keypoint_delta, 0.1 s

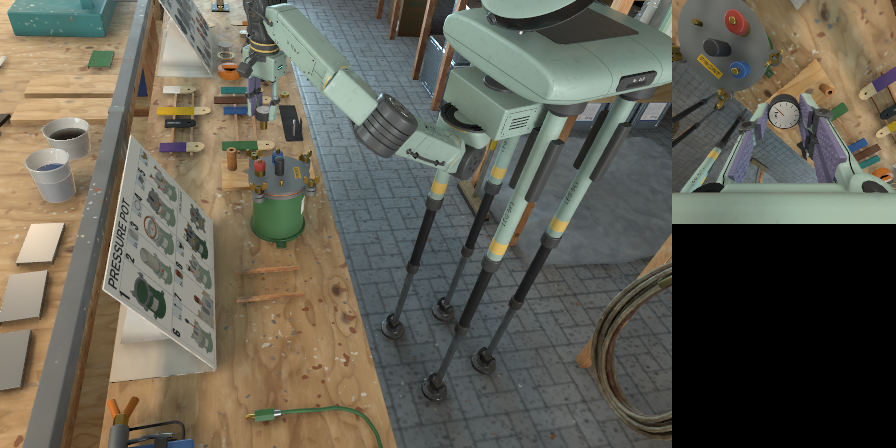R -110 618 1055, -1 100 0, -86 -1 51, 38. Base. Camera 879, 7 67 73, 100 -10 0

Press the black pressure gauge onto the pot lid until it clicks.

R520489442499500514505501483 B500500500
